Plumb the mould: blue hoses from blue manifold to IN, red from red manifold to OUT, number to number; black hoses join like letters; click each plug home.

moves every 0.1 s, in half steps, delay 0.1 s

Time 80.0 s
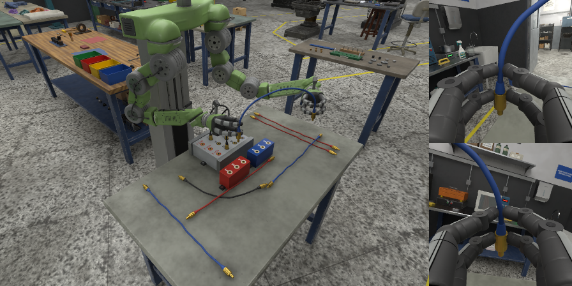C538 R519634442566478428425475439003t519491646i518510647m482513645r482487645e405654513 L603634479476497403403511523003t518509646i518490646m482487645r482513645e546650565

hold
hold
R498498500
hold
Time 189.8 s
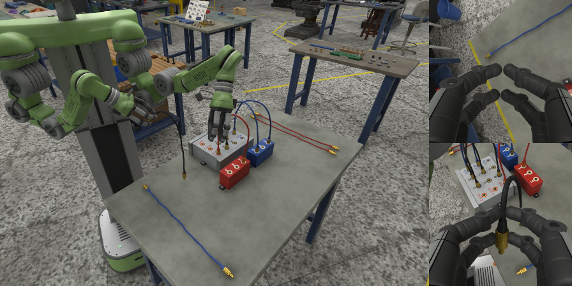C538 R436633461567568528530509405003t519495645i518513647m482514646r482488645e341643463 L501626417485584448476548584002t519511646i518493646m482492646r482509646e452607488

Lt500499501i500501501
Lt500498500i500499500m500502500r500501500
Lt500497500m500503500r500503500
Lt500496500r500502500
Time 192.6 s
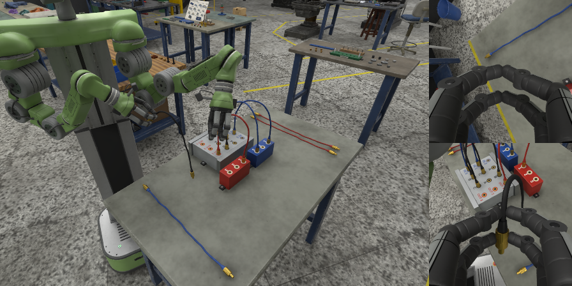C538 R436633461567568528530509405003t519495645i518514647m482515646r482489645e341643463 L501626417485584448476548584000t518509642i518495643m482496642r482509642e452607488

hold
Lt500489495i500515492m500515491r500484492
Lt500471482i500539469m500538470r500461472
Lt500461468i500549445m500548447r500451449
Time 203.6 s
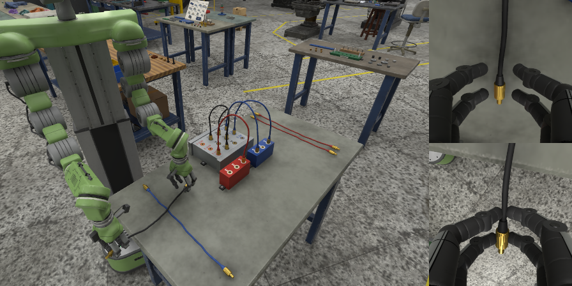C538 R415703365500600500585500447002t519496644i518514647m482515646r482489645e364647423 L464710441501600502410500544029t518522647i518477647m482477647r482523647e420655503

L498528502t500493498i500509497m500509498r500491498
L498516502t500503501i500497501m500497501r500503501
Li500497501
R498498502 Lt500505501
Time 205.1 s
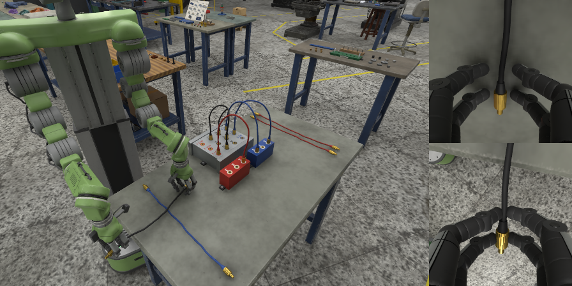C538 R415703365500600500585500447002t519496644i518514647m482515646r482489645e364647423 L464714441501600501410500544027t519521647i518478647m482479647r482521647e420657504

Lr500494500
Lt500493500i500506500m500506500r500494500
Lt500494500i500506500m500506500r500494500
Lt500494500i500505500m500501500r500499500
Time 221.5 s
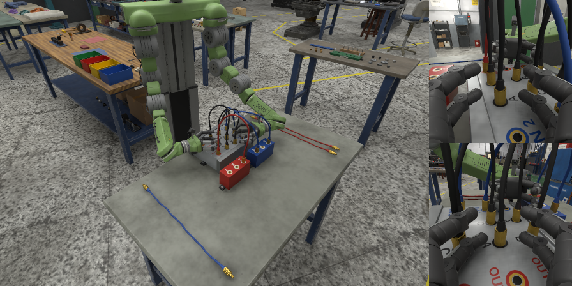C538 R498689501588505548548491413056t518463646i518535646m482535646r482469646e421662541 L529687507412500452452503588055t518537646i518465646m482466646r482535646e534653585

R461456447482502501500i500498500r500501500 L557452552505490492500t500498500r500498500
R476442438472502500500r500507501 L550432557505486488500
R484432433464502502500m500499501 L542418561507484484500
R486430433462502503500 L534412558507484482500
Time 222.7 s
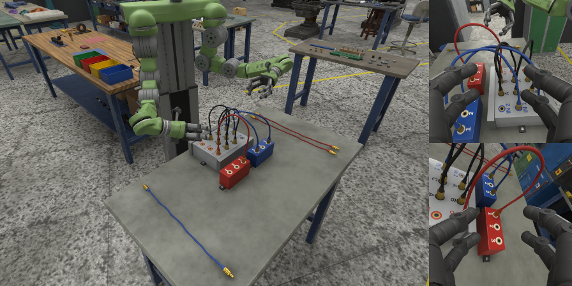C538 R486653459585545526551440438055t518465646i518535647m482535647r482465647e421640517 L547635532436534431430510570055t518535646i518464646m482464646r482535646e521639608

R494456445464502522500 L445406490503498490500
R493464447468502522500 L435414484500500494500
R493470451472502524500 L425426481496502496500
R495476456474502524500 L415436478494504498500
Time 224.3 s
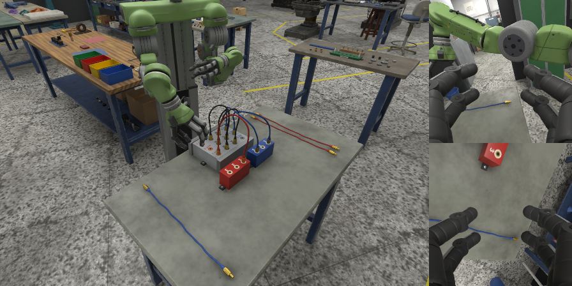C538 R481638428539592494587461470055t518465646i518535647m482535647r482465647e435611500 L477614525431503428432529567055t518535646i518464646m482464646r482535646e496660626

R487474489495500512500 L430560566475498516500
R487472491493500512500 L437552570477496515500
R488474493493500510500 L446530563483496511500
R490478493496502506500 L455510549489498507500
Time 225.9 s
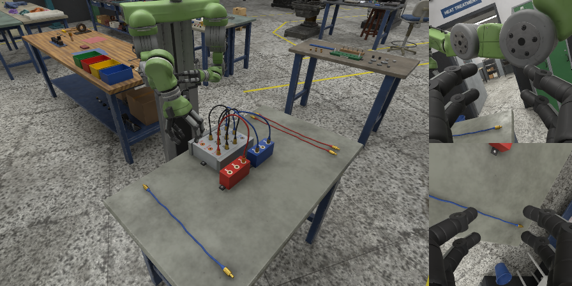C538 R477631424528595489591470471055t518465646i518535647m482535647r482465647e437603498 L456627544435476428425534557055t518535646i518464646m482464646r482535646e503659664

hold
hold
B501500502
B503500508
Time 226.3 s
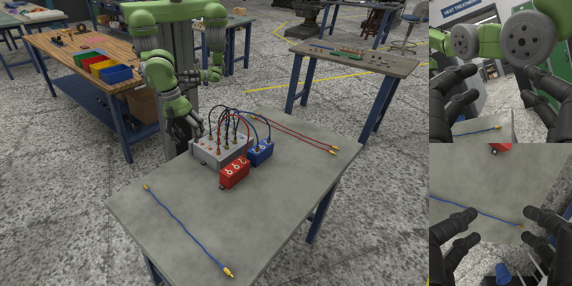C538 R477631424528595489591470471055t518465646i518535647m482535647r482465647e437603498 L456627544435476428425533557055t518535646i518464646m482464646r482535646e503659664

B505501518
B508501528
B512502537
B515502546
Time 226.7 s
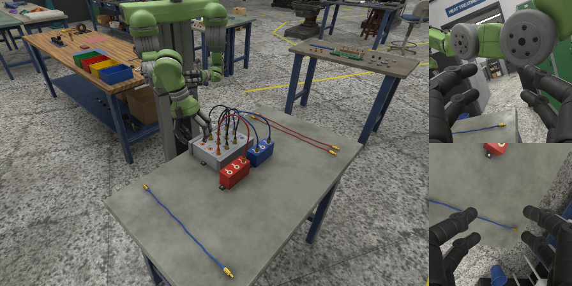C538 R486631424529595490592470475055t518465646i518535647m482535647r482465647e443603496 L460627543438476425422534553055t518535646i518464646m482464646r482535646e502659665

B517503554
B519503561
B521504568
B523504574
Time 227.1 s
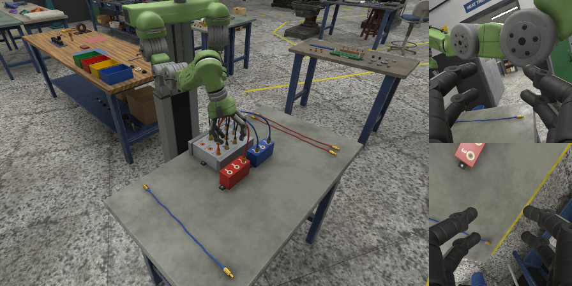C538 R519631427530595495595470489055t518465646i518535647m482535647r482465647e465603491 L475627540450476417415533541055t518535646i518464646m482464646r482535646e498659667

B524504578
B526505581
B526505583
B527505585
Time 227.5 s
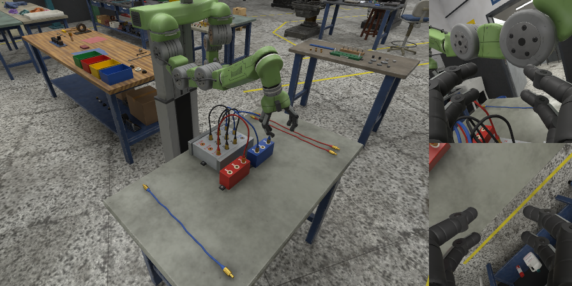C538 R570631442530595502594470513055t518465646i518535647m482535647r482465647e507603492 L499627541473476407408534519055t518535646i518464646m482464646r482535646e489659670

B526505586
B526505584
B525505582
B525505579
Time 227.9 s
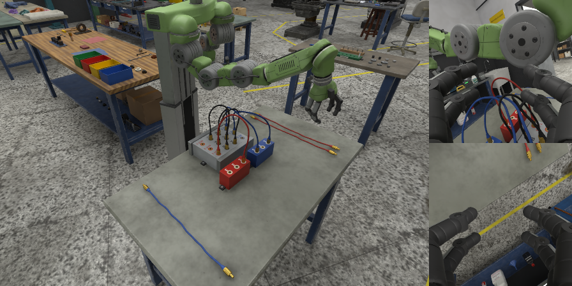C538 R611631466529595509589470533055t518465646i518535647m482535647r482465647e534603499 L520627547493476403406533498055t518535646i518464646m482464646r482535646e483659671

B523504575
B522503569
B519503563
B517503555
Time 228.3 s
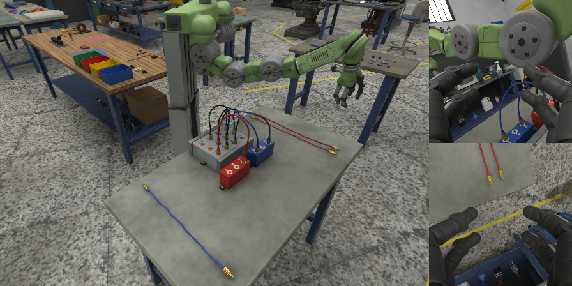C538 R645631498526595515580470552055t518465646i518535647m482535647r482465647e563603513 L539627557514476404408533478055t518535646i518464646m482464646r482535646e476659670

B515503547
B513502539
B509501530
B506501520
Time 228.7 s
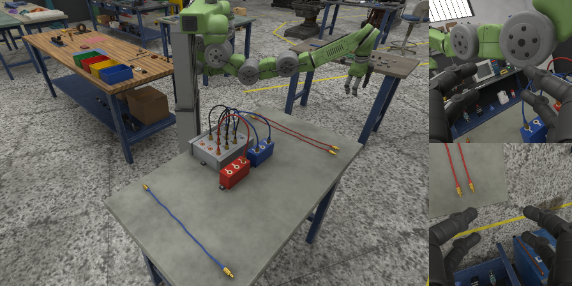C538 R664631522524595518572470563055t518465646i518535647m482535647r482465647e580603526 L550627566528476407412533465055t518535646i518464646m482464646r482535646e472659669

B503500511
hold
hold
hold
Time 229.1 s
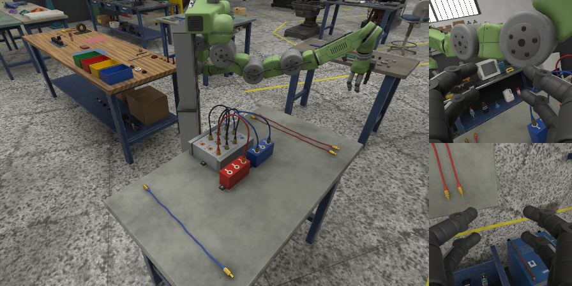C538 R668631529523595519569470566055t518465646i518535647m482535647r482465647e584603530 L553627569532476408414533462055t518535646i518464646m482464646r482535646e470659668

hold
hold
hold
hold
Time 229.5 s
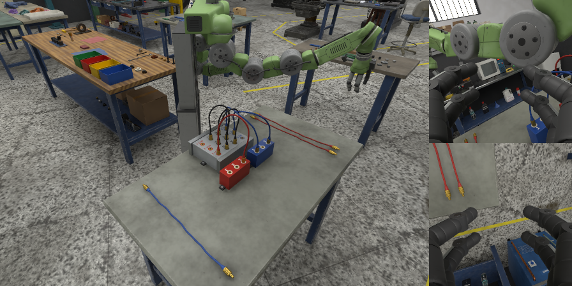C538 R668631529523595519569470566055t518465646i518535647m482535647r482465647e584603530 L553627569532476408414533462055t518535646i518464646m482464646r482535646e470659668

hold
hold
hold
R496502500 L498502500
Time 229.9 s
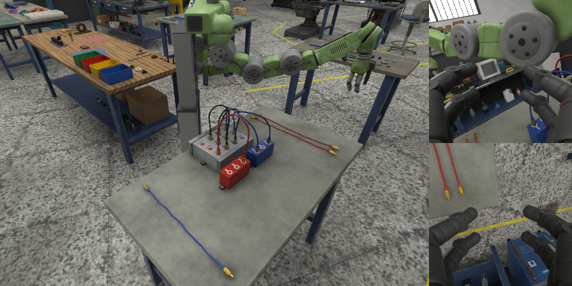C538 R668631529523595519569470566055t518465646i518535647m482535647r482465647e584603530 L553627569532476408414534462055t518535646i518464646m482464646r482535646e470659668

R492518495 L504506498498496500500
R487536489498500502500 L512512497494492502500
R483554483496498504500 L521526491490488503500
R481562481496498504500 L529540486488482507500
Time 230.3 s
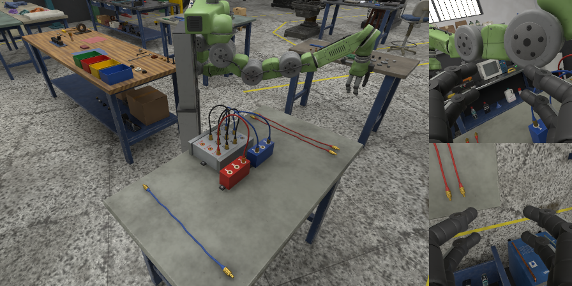C538 R667635528523596519569471566055t518465646i518535647m482535647r482465647e583606529 L554628568534475409415532459055t518535646i518464646m482464646r482535646e472660669

R481564483494498506500 L541550481489474511500
R481562483492498505500 L550556477493468514500
R483558485492496505500 L557560480501464516500
R483554487492496505500 L559562482509460519500
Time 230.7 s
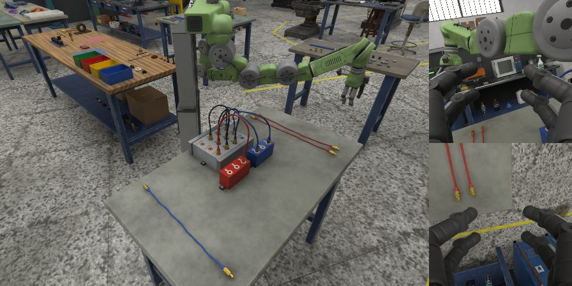C538 R663648524519597515569476568055t518465646i518535647m482535647r482465647e581616529 L563637565550471418421523443055t518535646i518464646m482464646r482535646e482667673

R483548489492498505500 L557566486515458521500
R483546489492498505500 L553570491521458523500
R483544489492498505500 L546574497528462528500
R483542491494500504500 L538576500532466530500
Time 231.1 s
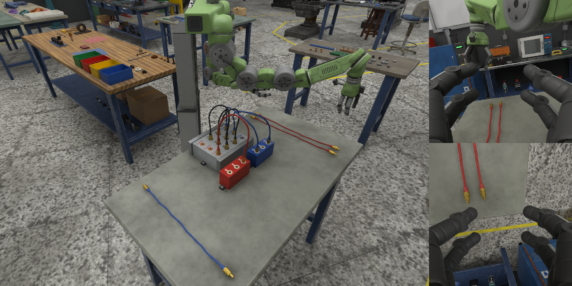C538 R660659521515598509569483571055t518465646i518535647m482535647r482465647e579623529 L577652562574486434437519425055t518535646i518464646m482464646r482535646e493671670

R484540493494500504500 L528576504536470532500
R485536491494500504500 L520576507538472535500
R485534491494500504500 L511574513540476537500
R483536491496500504500 L503570516542482539500
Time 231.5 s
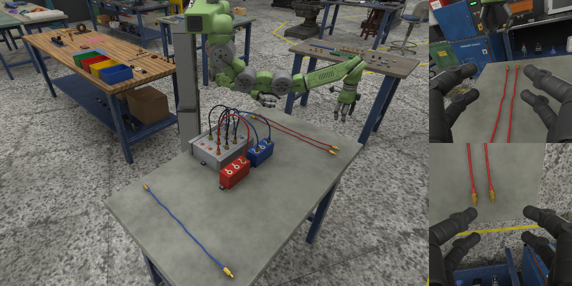C538 R658667519512599505569488572055t518465646i518535647m482535647r482465647e577628530 L584669563586518453449525418055t518535646i518464646m482464646r482535646e500670663

R485534491496500504500e496528500 L495564522541486541500
R485534491496500504500 L488558525539488541500
R485530491496500504500 L482552531537490543500
R483532491498500504500 L478546533537492547500
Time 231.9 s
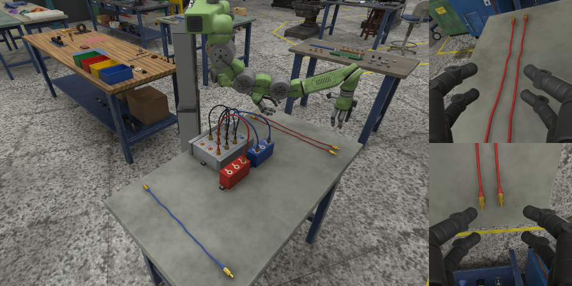C538 R655675516510600502569492572055t518465646i518535647m482535647r482465647e576634530 L583683567581552472450535421055t518535646i518464646m482464646r482535646e504668654

R485532491498500504500 L474538536533496548500
R485534491498500504500 L471530538529498550500
R485532489498500504500 L469520542527498552500
R485532489498500504500 L467512544523498552500
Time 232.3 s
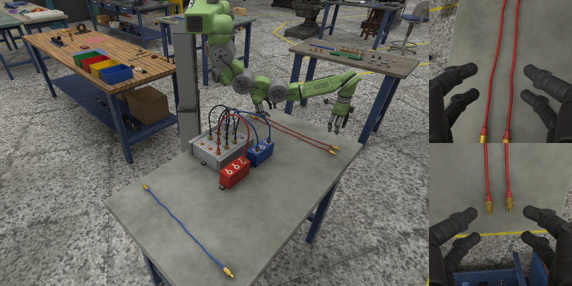C538 R651683514506600500569496572055t518465646i518535647m482535647r482465647e574638529 L577693576555583492439533428055t518535646i518464646m482464646r482535646e507663645

R485532489498502504500 L467506546517498553500
R483534489498502504500 L469504546511496553500
R485536489500500504500 L471502542507494549500
R487534491500500504500 L473502538503494544500
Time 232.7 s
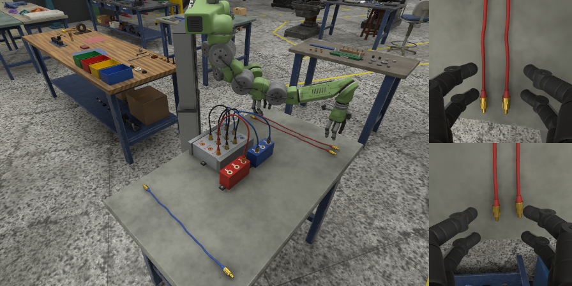C538 R649690511503600499570499572055t518465646i518535647m482535647r482465647e573641529 L570695584525597500431518430055t518535646i518464646m482464646r482535646e509658642

R490528493 L478504527500496534500
R492522497 L483508515499498522500
R496512500500500500500 L489508507499500510500
hold
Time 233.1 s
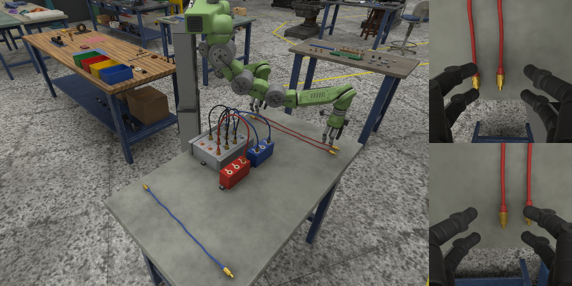C538 R647696509501600499570500572055t518465646i518535647m482535647r482465647e572643528 L565696589500600501430501428055t518535646i518464646m482464646r482535646e511653640

hold
hold
R500516504t500505500i500494500m500494500r500506500 L496518504t500495500i500505500m500505500r500495500
R500534506t500511500i500488500m500488500r500511500 L496538506t500489500i500511500m500511500r500489500e494508506
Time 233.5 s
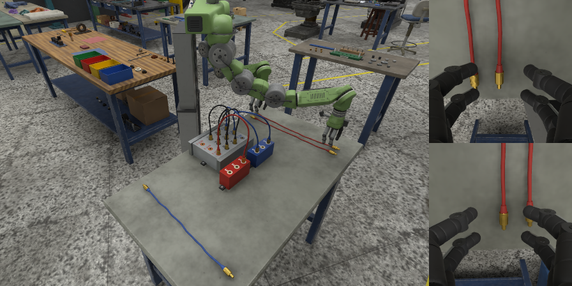C538 R647697509501600499570500572054t518465646i518535647m482535647r482465647e572643528 L565697589499600501430500428055t518535646i518464646m482464646r482535646e511653640

R499550508t500512500i500488500m500488500r500512500 L495552508t500489500i500512500m500511500r500488500
R502552506t500504499i500492498m500493498r500507498 L496554506500498500500t500490500i500511500m500511500r500490500
R500550506t500520493i500470488m500471488r500530488 L496550504t500489497i500517495m500517495r500483495
R500542504t500503500i500497500m500497500r500503500 L498544504t500499500i500501500m500501500r500499500
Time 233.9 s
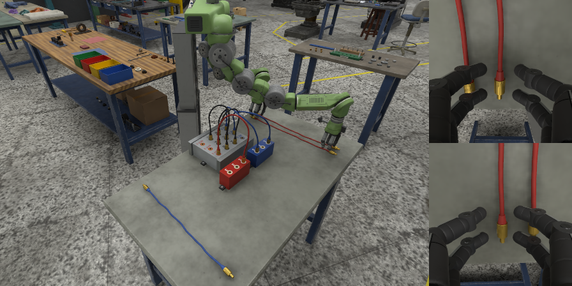C538 R648708510501600499570500572031t518476646i518523646m482523646r482477646e572645529 L564708591499600502431500428029t518522646i518477646m482477646r482523646e509657642

R498534502t500516495i500479492m500478492r500521492 L498536504t500496499i500506499m500506499r500494499
R498526502t500493503i500512505m500511505r500488505 L498528502t500482493i500524490m500524490r500476490
R496514502t500494503m500510504r500490504 L498514500t500501501i500498501m500498501r500502501
Rt500491504m500513505r500488505 Li500492503m500493503r500507503
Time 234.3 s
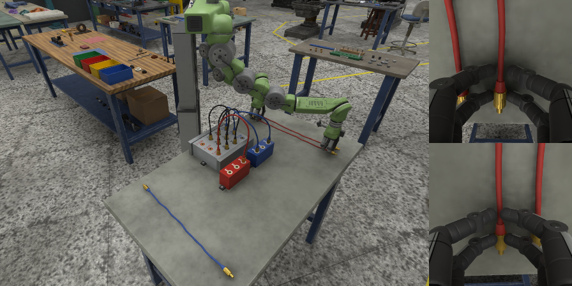C538 R648713511502600499570500572009t518485644i518511643m482514644r482486644e572646529 L564714591499600501431500428004t518511643i518491642m482486644r482514644e509660642

Lt500511504i500486504m500492503r500509503
Rt500497501i500503501m500502501r500498501 Lt500508503m500493503r500508503
Rm500501500 Lt500506502
Rt500497501r500499500 Li500495502m500495502r500506502
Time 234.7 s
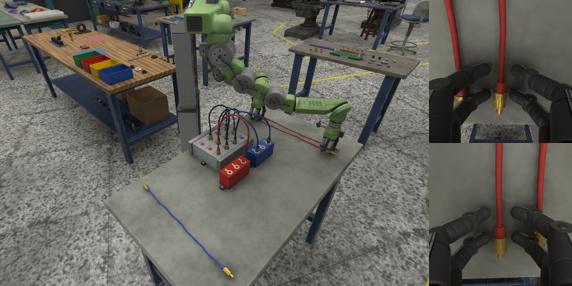C538 R648714511501600499570500572024t518480646i518520646m482521647r482479647e572646529 L564714591499600501431500428025t518520646i518479646m482480647r482520647e509660642

Lt501505501r500505501
Lr500505501
Rt500497501i500502501m500499500 Lm500496501
Rt500502501i500498501m500496500r500503500 L498508504t500497500i500502500m500502500r500498500
Rt500504501i500496501m500494500r500505500 Lt500495500i500505500m500506500r500495500
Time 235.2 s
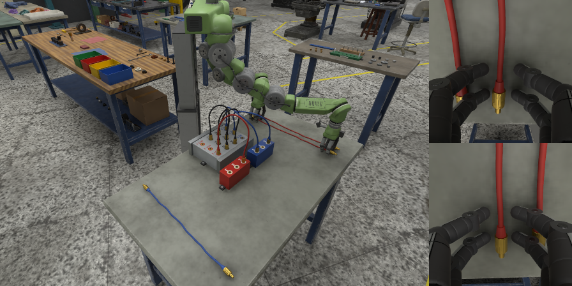C538 R648714511501600499570500572024t518480646i518520646m482522647r482478647e572646529 L564714590499600501431500428029t519523647i518478647m482479647r482522647e509660642

Rt500505500i500495500m500494500 Lt500494500r500494500
Rt500506500i500494500m500494500r500505500 Lt500494500i500505500m500506500r500494500
Rt500506500i500494500m500494500r500505500 Lt500494500i500505500m500506500r500494500
Rt500506500i500494500m500494500r500505500 Lt500494500i500505500m500506500r500494500
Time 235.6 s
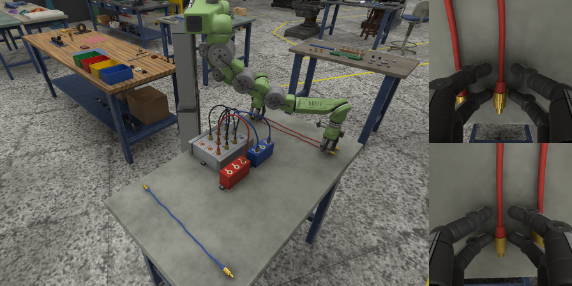C538 R648714511501600499570500572016t518484647i518516647m482516647r482483647e572646529 L564714590499600501431500428020t519519647i518482647m482484647r482518647e509660642

Rt500506499i500494499m500499499r500500499 Lt500494500i500505500m500501500r500499500
Rt500506500i500494500r500500499 Lt500494500i500505500
Rt500506500i500494500 Lt500494500i500505500
Lt500494500i500505500
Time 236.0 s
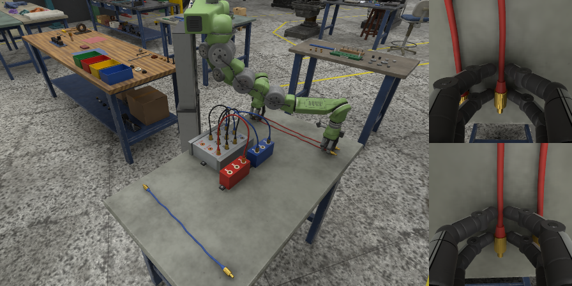C538 R648714511501600499570500572005t518490647i518511647m482515647r482483647e572646529 L564714590499600501431500428007t519511647i518488647m482485647r482516647e509660642

Rt500508499i500492499 Lt500494500i500506500
Rt500514493i500481491m500484493r500516494 Lt500493499
Rt500531480i500458470m500460475r500540476 Lt500492499i500507499
Rt500544463i500444444m500446452r500554453 Lt500485493i500518491m500518493r500482493
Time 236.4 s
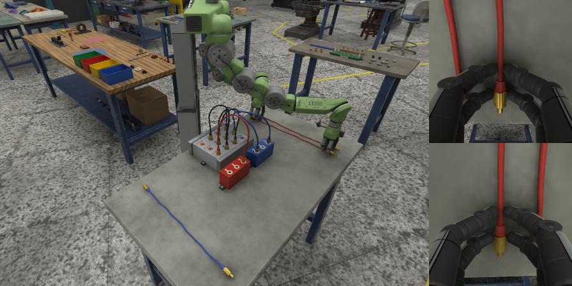C538 R648714510501600499570500572004t518491649i518511649m482514646r482484646e572646529 L564714590499600500431500428004t519510648i518489648m482484647r482516647e509660642

Rt500547459i500443437m500445446r500555447 Lt500468479i500542470m500542473r500458474
Lt500455462i500555444m500555449r500445450
R498504502t500546460i500443438m500446447 L498508506t499453459i500557438m500556443r500444444
R498496502r500554448 L498500504m500556444
